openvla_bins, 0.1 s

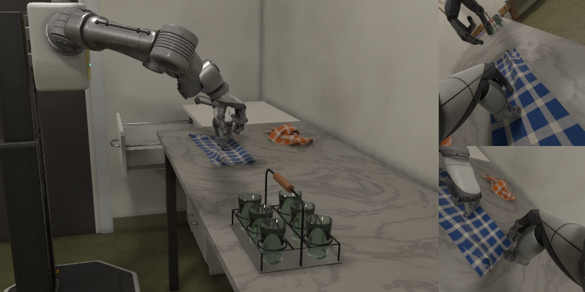R 40 -55 1701, 0 97 26, 85 -13 51, 29, tips 15 28 134, 25 73 135, 7 74 135, -11 44 71. L 5 -5 1920, 0 97 26, -25 -25 93, 24, tips 14 -23 134, 16 -78 135, 6 -47 80, -11 -43 71. Base. Camera 1319, 0 -96 -26

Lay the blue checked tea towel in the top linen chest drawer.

128 128 128 128 128 128 73 128 128 128 128 128 128 128 128 128 128 128 128 128 129 128 129 128 128 59 128 128 128 128 128 128 128 128 128 128 128 128 128 128 128
